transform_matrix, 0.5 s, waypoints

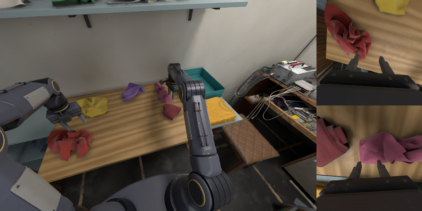R 659 -303 822, 0 1 -100, 98 19 0, 46. L 467 276 940, 0 0 -100, 25 -97 0, 60. Base. Camera 50 -22 1422, 65 -19 -73, -28 -96 0
right matrix: -0.187 0.982 -0.004 0.659 0.982 0.187 0.006 -0.303 0.007 -0.003 -1.000 0.822; gripper: 0.046
left matrix: 0.969 0.245 -0.001 0.467 0.245 -0.969 -0.001 0.276 -0.002 0.000 -1.000 0.940; gripper: 0.060
base: 0.000 0.000 0.000

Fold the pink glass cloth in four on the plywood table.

right matrix: -0.009 1.000 -0.001 0.659 1.000 0.009 0.003 -0.303 0.003 -0.001 -1.000 0.807
left matrix: 0.970 0.245 -0.001 0.467 0.245 -0.970 -0.002 0.276 -0.002 0.001 -1.000 0.940
